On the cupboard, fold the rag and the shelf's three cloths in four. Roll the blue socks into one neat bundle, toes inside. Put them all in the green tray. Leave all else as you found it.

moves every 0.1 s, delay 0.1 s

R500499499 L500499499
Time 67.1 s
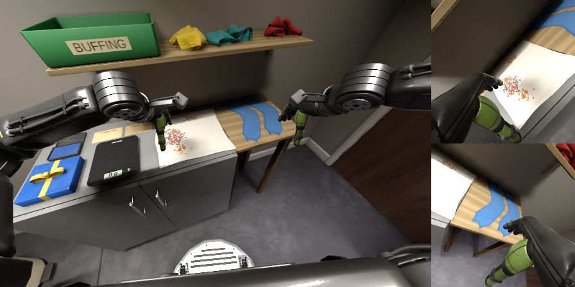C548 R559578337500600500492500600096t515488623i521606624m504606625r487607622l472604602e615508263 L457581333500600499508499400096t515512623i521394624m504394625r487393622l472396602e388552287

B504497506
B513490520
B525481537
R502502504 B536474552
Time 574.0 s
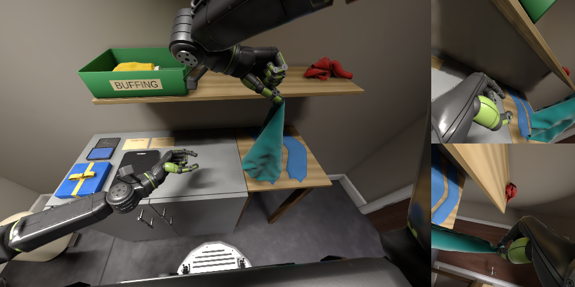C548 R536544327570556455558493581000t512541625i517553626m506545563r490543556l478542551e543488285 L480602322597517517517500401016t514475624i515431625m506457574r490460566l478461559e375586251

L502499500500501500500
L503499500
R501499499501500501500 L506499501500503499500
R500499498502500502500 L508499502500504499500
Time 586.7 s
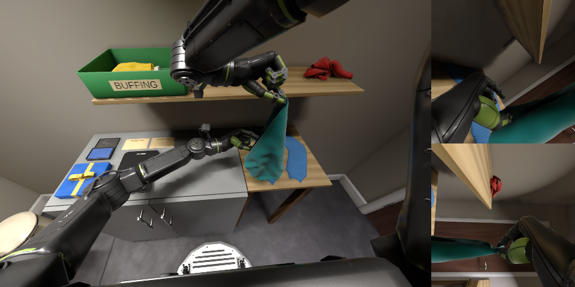C548 R538544327576550459560469574000t512541625i517553626m506545563r490543556l478542551e533488282 L537600340592504460460500408016t514475624i515431625m506457574r490460566l478461559e423599292

hold
L500500499
L501502499499500499500
L501504499499500498500
L501506499499500498500
L502505499499500498500
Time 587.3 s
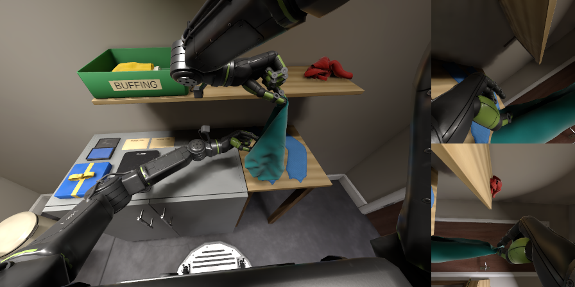C548 R538544327576550459560469574000t512541625i517553626m506545563r490543556l478542551e533488282 L537602340592502461461500408016t514475624i515431625m506457574r490460566l478461559e424601291

L502503500
hold
L500500499
hold
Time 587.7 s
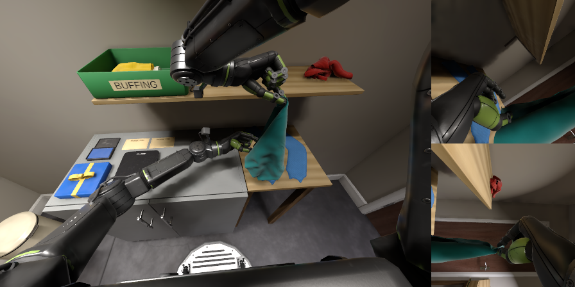C548 R538544327576550459560469574000t512541625i517553626m506545563r490543556l478542551e533488282 L537604340592500461461500408016t514475624i515431625m506457574r490460566l478461559e426603289

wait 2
Lt501499500i500501500
L500498498t501495499i501505499m500500498r500500499l501500499
L500498497t501500500i500501500m500499500r499500500l501500500
Lt500496500i500503500m500500499r500500499l500500499
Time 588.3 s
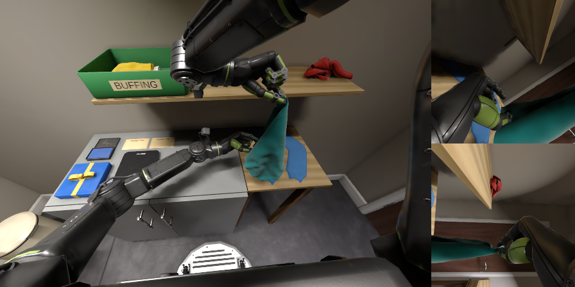C548 R538544327576550459560469574000t512541625i517553626m506545563r490543556l478542551e533488282 L537603340592500461461500408012t515473623i516434625m506457573r490460566l479461559e426603289

L499500498t499499501i499502501m500500501r500500501l500500501
L499500498t500498501i500503501
L500499498t500497500i500504500
L500499498t500499500
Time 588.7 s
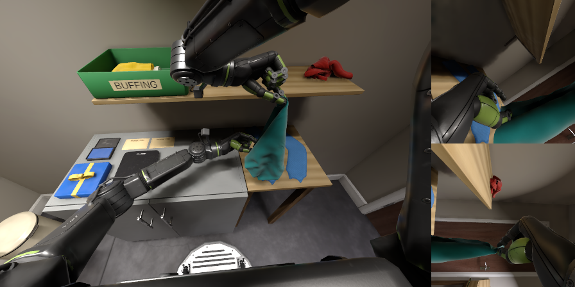C548 R538544327576550459560469574000t512541625i517553626m506545563r490543556l478542551e533488282 L537604339592500461461500408010t515471624i515436626m506457574r490460566l479461560e425603289

L500499498t501494499i501507498m500500499r500500498l500500499e499498502
Lt500497500i500502500m500499500r500500499e499498502
Lt500497499i500503499
Lt499502501i499498501m500500501r500500501
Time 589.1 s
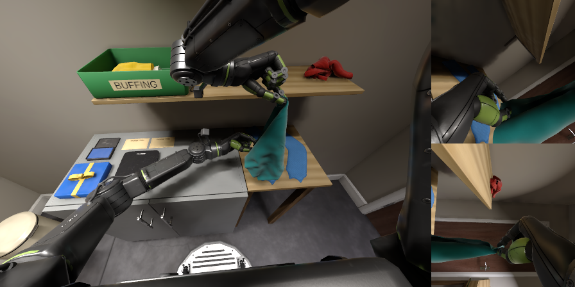C548 R538544327576550459560469574000t512541625i517553626m506545563r490543556l478542551e533488282 L537603339592500461461500408003t516467624i516441625m506456574r490460565l478461559e425603289

Lt500501501l500500501
L500499498t500497501i500503501
L499499496t500494500i501505500
L499499496t500493500i501507500
Lt500494500i501506500
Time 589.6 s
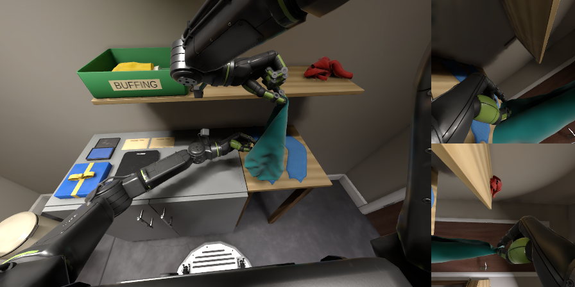C548 R538544327576550459560469574000t512541625i517553626m506545563r490543556l478542551e533488282 L536603338592500461461500408000t515465625i516443626m506456575r490460566l478461560e424603289

Lt500494500i501506499
Lt500493499i501507498
hold
Lt500495498i500505498
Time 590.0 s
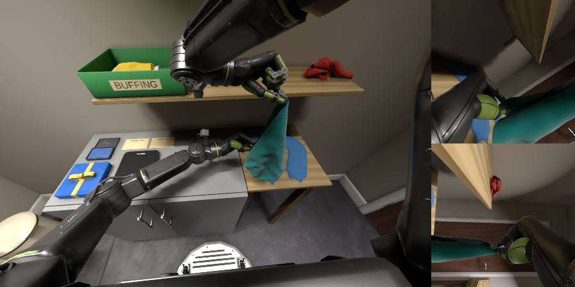C548 R538544327576550459560469574000t512541625i517553626m506545563r490543556l478542551e533488282 L536603338592500461461500408000t515460626i516446626m506456575r490460566l478461560e424603289

Lt501491497i502510497m500500498r500500498l501500498
Lt501486495i502514495m500500497r500500497
Li502515495m500500497r500500497l501499497
Lt501485495m500500497r500500497
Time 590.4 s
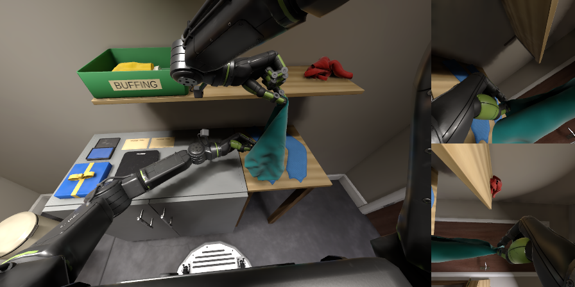C548 R538544327576550459560469574000t512541625i517553626m506545563r490543556l478542551e533488282 L536603338592500461461500408000t515460625i517447626m506456573r490460565l479461559e424603289

Lm500500497r500500497l501500497
Lm500500497r500500497l500500498
Lm500500497r500500497l500500498
Lm500500497r500500497l500500498
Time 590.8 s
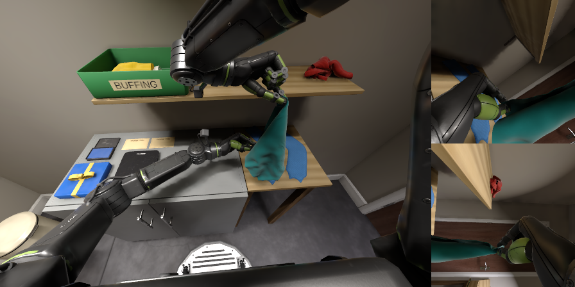C548 R538544327576550459560469574000t512541625i517553626m506545563r490543556l478542551e533488282 L536603338592500461461500408000t515461626i516448626m506456569r490460561l479461555e424603289

Lm500500497l500499498
Lm500500497r500499498l500499498
hold
Lm500499498l500499499
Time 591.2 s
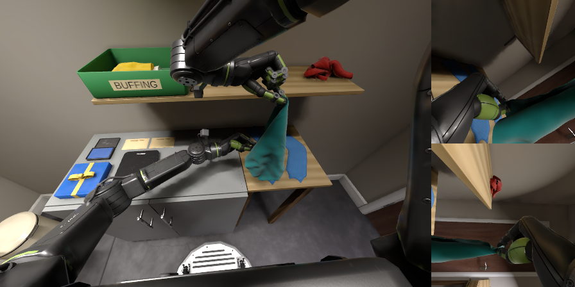C548 R538544327576550459560469574000t512541625i517553626m506545563r490543556l478542551e533488282 L536603338592500461461500408000t515461626i516448626m507456565r491460558l479460552e424603289

Lr499499499l500499499
Le506509493
Lr499499499e510516489
L501499499r500498499e512516488
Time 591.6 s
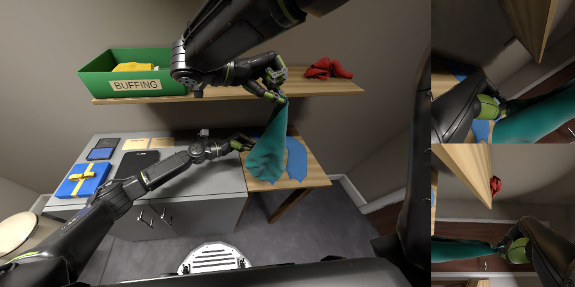C548 R538544327576550459560469574000t512541625i517553626m506545563r490543556l478542551e533488282 L536603338592500461461500408000t515461626i516448626m506455563r490458557l478458551e425604288

Le513515488
L501499498500500499500e514515487
Le516516487
L501498499e519515486
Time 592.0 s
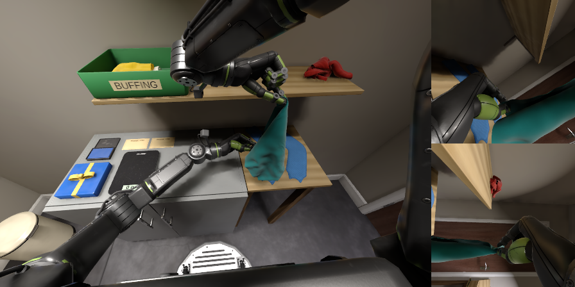C548 R538544327576550459560469574000t512541625i517553626m506545563r490543556l478542551e533488283 L536604338592500460460500408000t515461626i516448626m506455563r490457556l478458551e430611282

R500499499501500501500 L498498499500500501500e511509490
R500499499501499503500 L495498498500499502500e498502497
R499499499501497505500e514499503 L489497497501499504500e485497501
R499500499501496507500e521499506 L484496496502498506500
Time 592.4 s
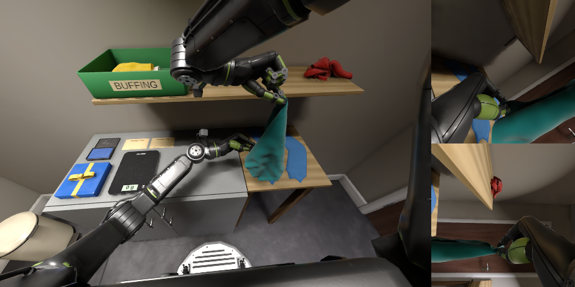C548 R537545327575552460560470574000t512541625i517553626m506545563r490543556l478542551e533488282 L535603338592502461461499408000t515461626i516448626m506455563r490457556l478458551e433615278

R499500499501495509500e524498505 L479495496502497508500
R499500499501494511500 L476493495502497509500
R499501498502493511500 L474493495502496510500
R498501498502492512500 L473493495502496510500
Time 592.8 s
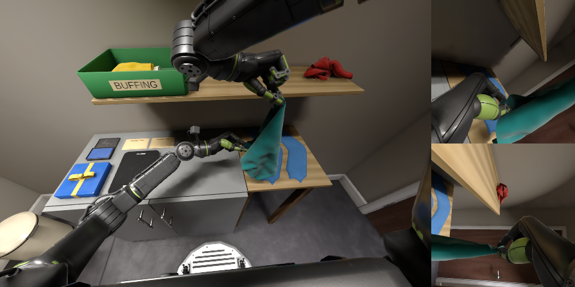C548 R537545327570564467557478579000t512541625i517553626m506545563r490543556l478542551e543486283 L525602336593514466466497406000t515461626i516448626m506455563r490457556l478458551e421611279

R498501499502492513500 L473493494502496510500
R499501499502493512500 L475493494502497510500
R499502499502494512500e525500501 L476492495502497510500
R498503499501493512500e529505506 L477491496502497510500
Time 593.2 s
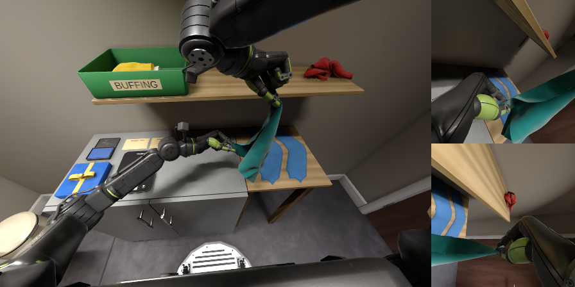C548 R536547328560576477551485585000t512541625i517553626m506545563r490543556l478542551e553484281 L513600334591530472472495404000t515461626i516448626m506455563r490457556l478458551e407604279

R498504500501493512500 L477490495502497510500
R498505499502493512500 L477489495502496510500
R497505498502493512500 L476489494502496510500
R496505498502493512500 L477488494502497510500
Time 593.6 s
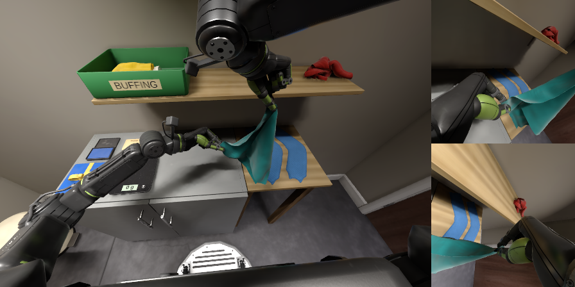C548 R534549328549586484545491589000t512541625i517552626m506545563r490543556l478542551e565485281 L504597333588543477478494403000t515461626i516448626m506455563r490457556l478458551e398598277

R496506499502493512500 L478488495502497510500
R497507500502493512500 L479489495502497510500
R497507499501493511500 L481489495502497510500
R497506499501494510500 L482490496502497509500
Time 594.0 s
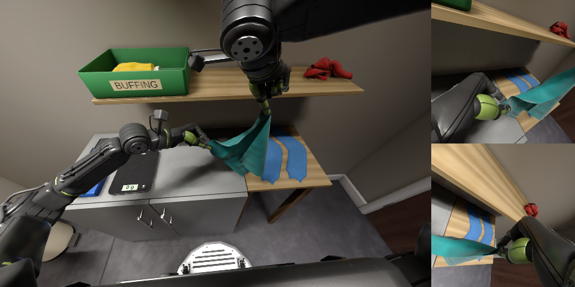C548 R531553329533594492535496594000t511541625i517552626m506545563r490543556l478542551e575487281 L492592331580558484484495401000t515461626i516448626m506455563r490457556l478458551e391591276

R497505499501494510500 L483490496502497509500
R496505499502494510500 L483489495502497508500
R496506498502494510500 L484490495501497508500
R496506498501494509500 L485490496501497508500
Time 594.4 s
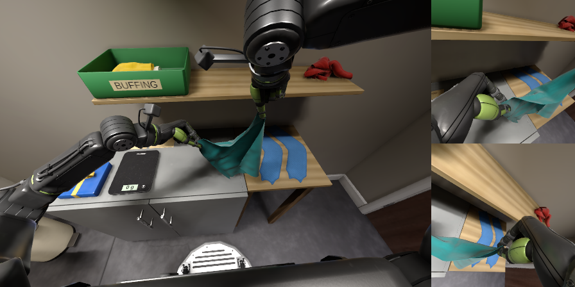C548 R529556329519598497526498596000t511541625i517552626m506545563r490543556l478542551e583491281 L484588330572568490490496401000t515461626i516448626m506455563r490457556l478458551e386585275

R496506499501495509500 L486489496502498508500
R496507499501495509500 L486490496502498508500
R496507499501494510500 L486490496501497508500
R495507499502494510500 L486489496501497508500
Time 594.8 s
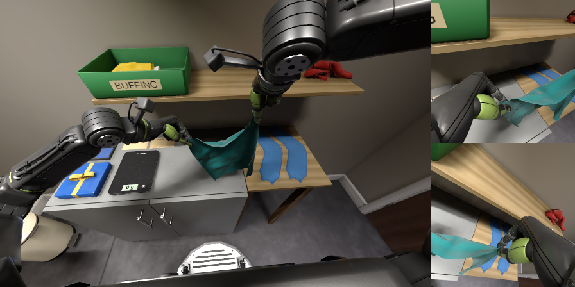C548 R526560329505600499518500598000t511541625i517552626m506545563r490543556l478542551e590495281 L477585329564577494495497400000t515461626i516448626m506455563r490457556l478458551e383579275

R495507499502494510500 L485489495502497509500
R494508499501494510500 L485488495502497509500
R492510499501493511500 L484486495502497509500
R491511499502493512500 L483485495502496510500
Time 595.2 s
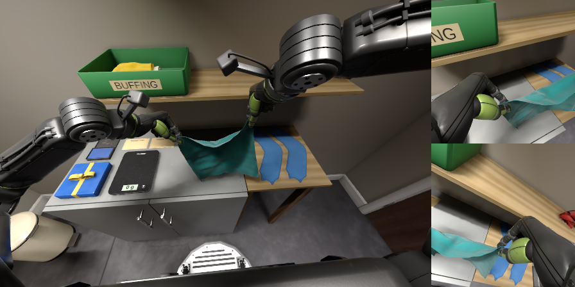C548 R523563329490599501509500600000t511541625i517552626m506545563r490543556l478542551e598501282 L470580327553585499500499400000t515461626i516448626m506455563r490457556l478458551e381573275

R491511499502493513500 L484485495502496511500
R492510499502493512500e515517501 L485486495502497511500
R492509499502493511500e512515500 L486487496501497510500
R493509498501494510500 L488488496501497508500
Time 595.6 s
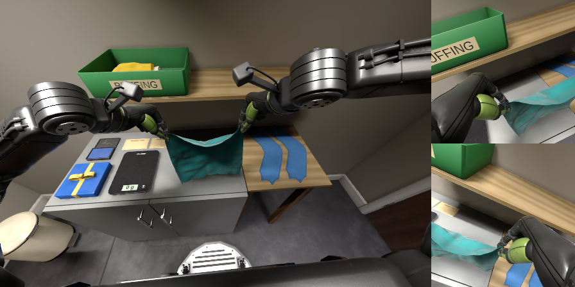C548 R518568330472596502498497600000t511541625i517552626m506545563r490543556l478542551e605509283 L462575326539592505505503400000t514461625i516448626m506455563r490457556l478458551e380566276

R494507498501496508500 L491491497501498506500
R496504499501497505500 L494494497501499504500
L497496498501499502500
R500500499500500501500
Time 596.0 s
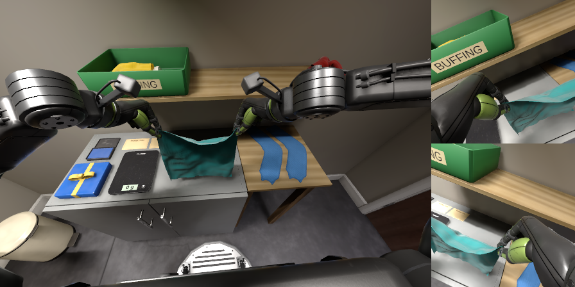C548 R515571330462593501492495600000t511541625i517552626m506545563r490543556l478542551e608515283 L458572325531595507508505400000t514460625i516448626m506455563r490457556l478458551e380562277

R500499499 L500499499
hold
hold
hold
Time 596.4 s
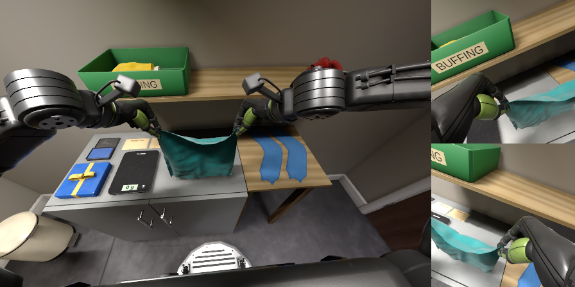C548 R515571330462592501492495600000t511541625i517552626m506545563r490543556l478542551e609515283 L458571325531595507508505400000t514460625i516448626m506455563r490457556l478458551e380562277

hold
R499499499
hold
hold
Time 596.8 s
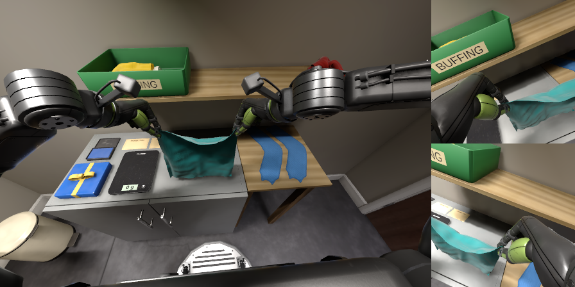C548 R515571330462592501492495600000t511541625i517552626m506545563r490543556l478542551e609515283 L458571325531595507508505400000t514460625i516448626m506455563r490457556l478458551e380562277

hold
hold
hold
hold
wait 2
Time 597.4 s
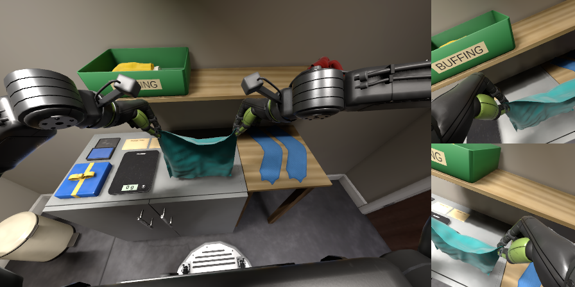C548 R515571330462592501492495600000t511541625i517552626m506545563r490543556l478542551e608515283 L458571325531595507508505400000t513460625i516448626m506455563r490457556l478458551e380562277

hold
hold
hold
hold
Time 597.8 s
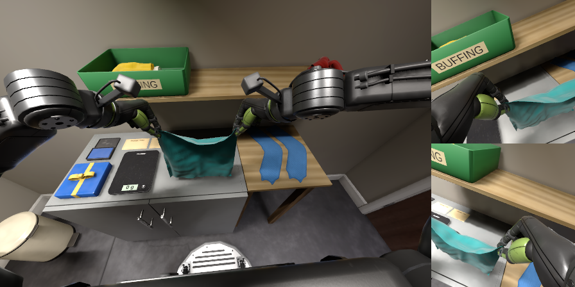C548 R515571330462592501492495600000t511541625i517552626m506545563r490543556l478542551e608515283 L458571325531595507508505400000t513460625i516448626m506455563r490457556l478458551e380562277

hold
hold
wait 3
R500499497 L500499497499500500500
R501499495499500500500 L500499495498500500500
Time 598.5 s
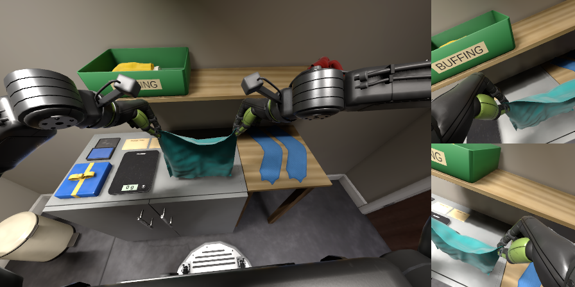C548 R515571330462592501492495600000t511541625i517552626m506545563r490543556l478542551e608515283 L458571325531595507508505400000t513460625i516448626m506455563r490457556l478458551e380562277

R501499492497500499500 L500499492497500500500
R501499489496500499500 L500500489496500500500
R502500486495499500500 L500501486495500500500
R502501484494499500500 L501501484494500500500e497494498
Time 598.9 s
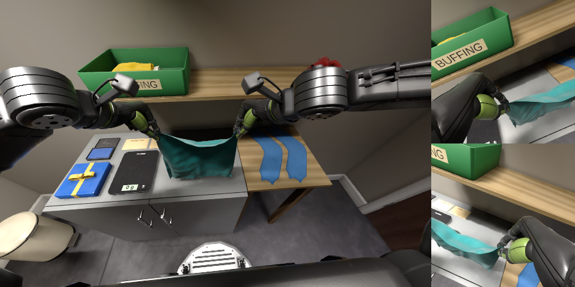C548 R515571327463593498492499600000t511541625i517552626m506545563r490543556l478542551e609514283 L458572322531595503508501400000t513460625i516448626m506455563r490457556l478458551e379561277

R502501482493500499500 L501501482493500500500e499494499
R503501481493500499500 L501501480493500500500
R503501481493500499500 L501502480493500499500
R502501480492500499500 L500502480492500500500
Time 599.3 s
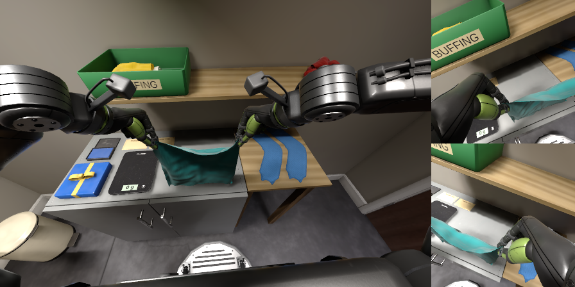C548 R516572319463592488492509599000t511541625i517552626m506545563r490543556l478542551e610514281 L458573314532595494508491401000t513460625i516448626m506455563r490457556l478458551e379560276

R502501480492500499500 L500503480492500500500
R503502481493500499500 L501503481492500500500
R503503482493500499500e502498496 L501503482493500499500
R502503483494500499500e501498497 L501503483494501499500
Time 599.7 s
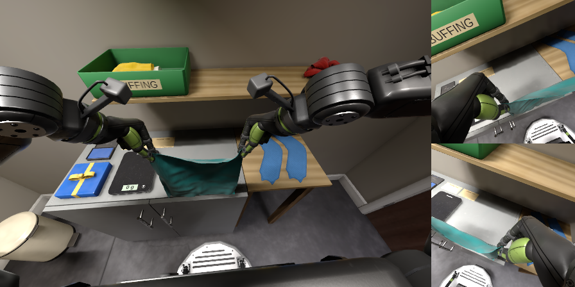C548 R517573311464591479492519598000t511541625i518552626m506545563r490543556l478542551e611515279 L458574306532593484508481402000t513460625i516448626m506455563r490457556l478458551e378559276

R501503485495500500500e501500498 L500504485494501500500
R501503488495499500500 L500505488495500500500
R502503492496499499500 L500505491497500500500
R501504494 L500505494498500500500
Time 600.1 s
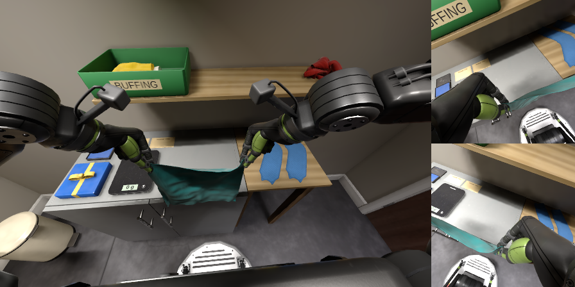C548 R518575304465589470492529595000t511541625i518552626m506545563r490543556l478542551e612514278 L458576299533591475508471405000t513460625i516448626m506455563r490457556l478458551e378559274

R500507497499500500500 L500508497
R500510499 L500511500
R500515500 L500515501
R500518501 L500518502500500500500
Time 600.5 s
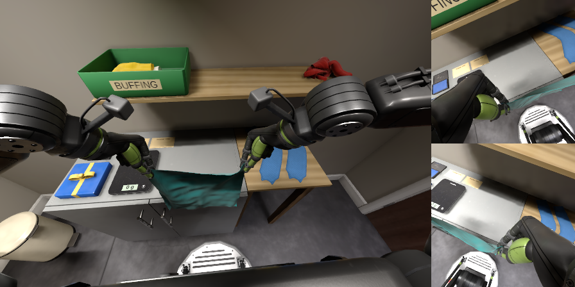C548 R518578303465588468492531595000t511541625i518552626m506545563r490543556l478542551e612515280 L458580298533591473508469405000t513460625i516448626m506455563r490457556l478458551e377561273

R500519503 L500519503
R500519504 L500519504
R500518506502500501500e496504507 L499518507502500500500
R499516508504500501500e496504508 L499516510504500500500
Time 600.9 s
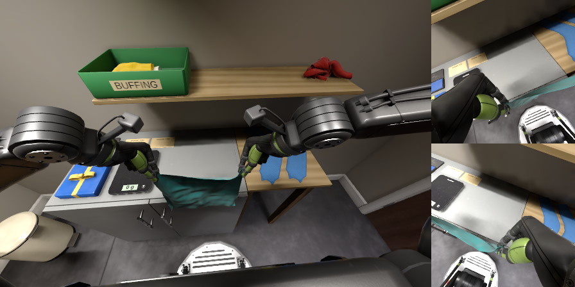C548 R518587304465588468492531595000t511541625i518552626m506545563r490543556l478542551e611519284 L458589299533590473508469405000t513460625i516448626m506455563r490457556l478458551e376566270

R499515511507500500500e496508510 L499516512507500501500
R499516515509500500500e498516512 L499516515509500501500
R499516516509500501500e501522512 L499516516510500501500
R499515516509501502500 L499516516509499501500
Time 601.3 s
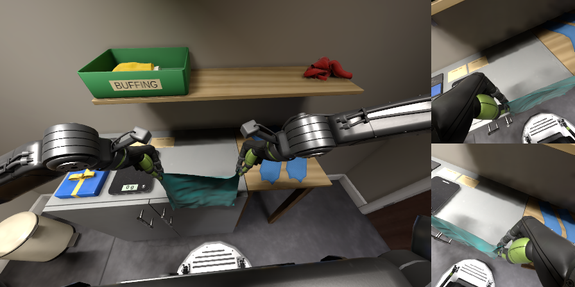C548 R518595310465591476491522597000t511541625i518552626m506545563r490543556l478542551e609523288 L458596305532593481507477403000t513460625i516448626m506455563r490457556l478458551e375570267

R499516516509501501500 L499516516509500500500
R499516515508500501500 L499516515508500500500
R498516515507500501500 L498516515507500501500
R499516516507500501500 L499516516507500501500
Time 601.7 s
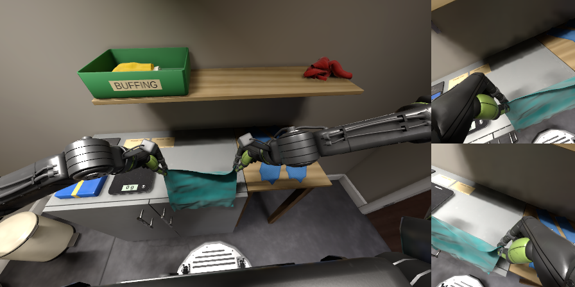C548 R517603318464592488491510599000t511541625i518552626m506545563r490543556l478542551e609531292 L457604313531595493508490401000t513460625i516448626m506455563r490457556l478458551e375574264

R499516517507500501500 L499515517507499500500
R499516516507500501500e495514508 L499515517507499500500
R499515516507500500500 L499515516507500501500
R499514516507501500500 L498515515507500501500
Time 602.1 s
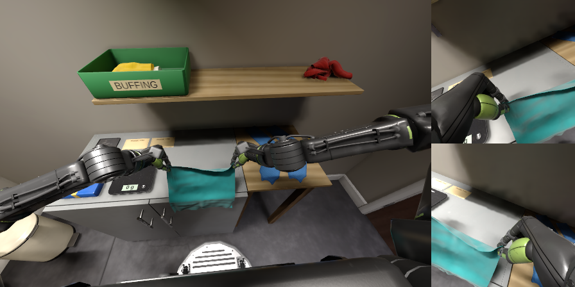C548 R516610326463593497491499600000t511541625i518551626m506545563r490543556l478542551e607538296 L456612322531595503508500400000t513460625i516448626m506455563r490457556l478458551e376578262

R499515516507501501500 L498515516508500500500
R499515516507500501500 L499515516508500500500
R498515516507500501500 L499515516507500501500
R498515516508500501500 L499515517507500501500
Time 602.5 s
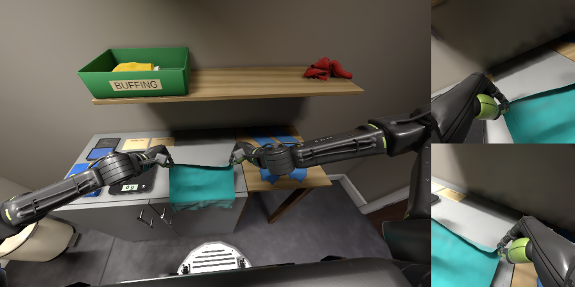C548 R516616333462592506492490599000t511541625i518551626m506545563r490543556l478542551e606545299 L456618328530595512508510401000t513460625i516448626m506455563r490457556l478458551e377583261

R499514516507500501500e495515505 L499514516507500500500e504508500
R499513516506500501500e495513505 L499513515507499500500e504507501
R499511515506500501500e495513504 L499511515506499500500e505508501
R499510514506500501500 L499509515505500501500
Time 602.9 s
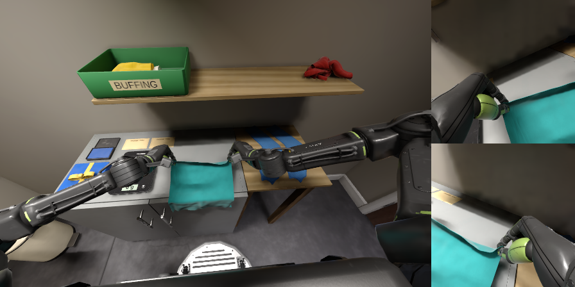C548 R515624343461591516492479597000t511541625i518551626m506545563r490543556l478542551e604552301 L455625337529593522508521403000t513460625i516448626m506455563r490457556l478458551e379586261

R499508514505500500500 L499508514505500501500
R499507514504500500500 L499507514505500500500
R499506515504501501500 L499506515504500500500
R499506514504501501500 L499505515504500500500
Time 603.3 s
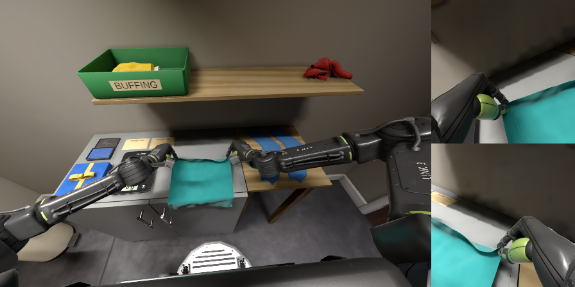C548 R514628350461589523491472596000t511541625i518551626m506545563r490543556l478542551e602557302 L454630345528591529508528404000t513460625i516448626m506455563r490457556l478458551e381590261

R499505513504500500500 L499504513504500500500
R499504512503500500500e495502504 L499503511503500500500
R500502508502500500500 L500502508502500500500
R500501505 L500501506
